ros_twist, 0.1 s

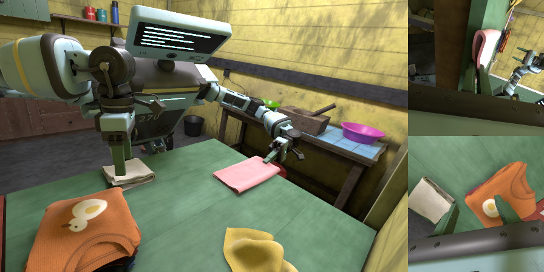R 489 -302 942, 9 1 -100, 86 -50 7, 69. L 547 265 793, 0 -94 -34, -1 -34 94, 5. Base. Camera 888 -439 1203, -66 63 -41, 65 75 12

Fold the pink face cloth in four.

right_twist: {linear: {x: -0.001, y: -0.009, z: -0.001}, angular: {x: 0.00, y: 0.00, z: 0.00}}
right_gripper: {position: 0.069}
left_twist: {linear: {x: 0.000, y: -0.002, z: 0.060}, angular: {x: 0.28, y: -0.06, z: 0.09}}
left_gripper: {position: 0.000}
cmd_vel: {linear: {x: 0.000, y: 0.000}, angular: {z: 0.00}}
